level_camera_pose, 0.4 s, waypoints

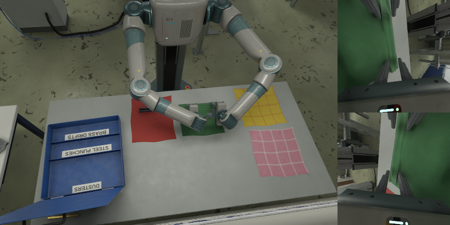R 165 1133 605, -7 71 70, 7 70 -71, 32. L 318 1131 621, -8 71 70, -8 -71 70, 32. Base. Camera 2045, 3 89 45, 100 -4 0
R541783401493571570507570429032 L580783405492571570492429570032 B500500500

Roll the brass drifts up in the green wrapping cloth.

R541783400492571570507570429032 L580783404
